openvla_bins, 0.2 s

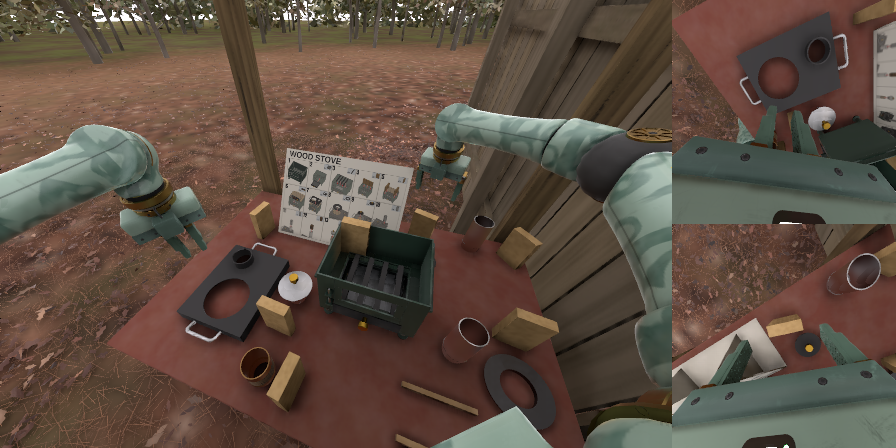R 300 -101 671, 14 60 78, 80 40 -45, 96. L -297 49 467, 6 69 72, 81 -45 37, 22. Base. Head -17 43. Camera 598, 0 -73 -68

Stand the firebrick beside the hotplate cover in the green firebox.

126 135 134 130 126 129 222 128 128 128 128 128 128 50 128 128 128 128 128
